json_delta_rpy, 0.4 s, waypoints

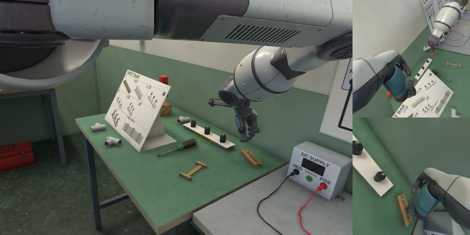R 773 -332 68, -9 -29 -95, 99 -17 -4, 7, tips 24 38 133, 27 78 135, 8 54 93. L 650 126 455, 0 0 -100, -64 77 0, 4, tips 24 -40 133, 26 -76 135, 8 -54 93. Base. Camera -121 -499 496, 81 46 -37, 51 -86 4

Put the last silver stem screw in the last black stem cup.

{"right": {"position": {"x": -2.2, "y": -7.3, "z": -50.8}, "rotation": {"roll": 0.4, "pitch": 0.5, "yaw": 4.0}, "thumb": {"thumb_x": 0.7, "thumb_y": -0.7, "thumb_z": -0.8}, "index": {"index_x": 0.0, "index_y": 0.1, "index_z": 0.0}, "middle": {"middle_x": 0.0, "middle_y": 0.0, "middle_z": -0.3}}, "left": {"position": {"x": 0.8, "y": 0.2, "z": -1.2}, "rotation": {"roll": 0.0, "pitch": 0.1, "yaw": 0.0}, "thumb": {"thumb_x": 0.1, "thumb_y": 0.0, "thumb_z": 0.0}, "index": {"index_x": -0.2, "index_y": 0.1, "index_z": -0.1}, "middle": {"middle_x": 0.0, "middle_y": -0.1, "middle_z": 0.2}}}
